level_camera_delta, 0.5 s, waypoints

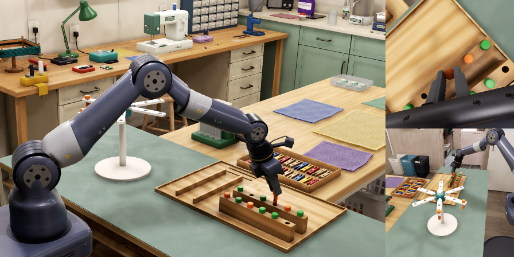R 273 758 1552, 38 91 17, 39 1 -92, 17. Base. Camera 869, 1 35 94, 100 -4 0

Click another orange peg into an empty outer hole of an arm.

R437411572498482502495 B500500500
